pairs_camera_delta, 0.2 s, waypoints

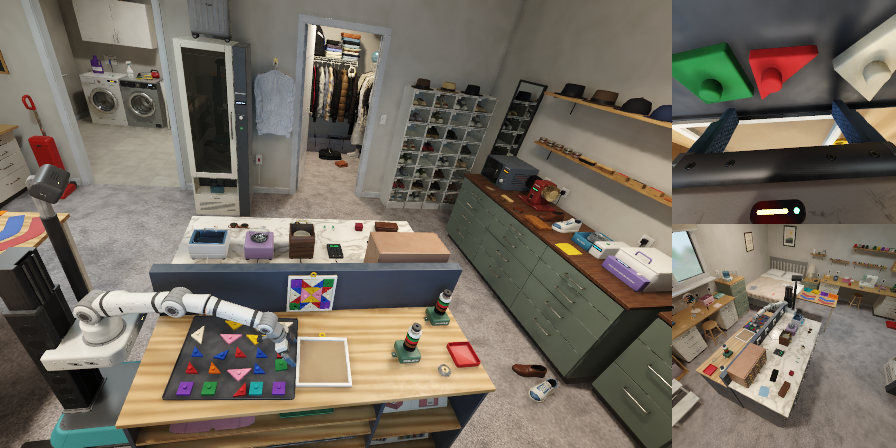R -189 573 1377, 41 75 52, -9 -53 84, 110. Base. Camera 1255, 13 -84 -53

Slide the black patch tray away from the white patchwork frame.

position x=-39 y=-2 z=-5 rotation rx=-0.8 ry=-6.3 rz=+8.9 | base forward=+0 left=+0 turn_left=+0.0
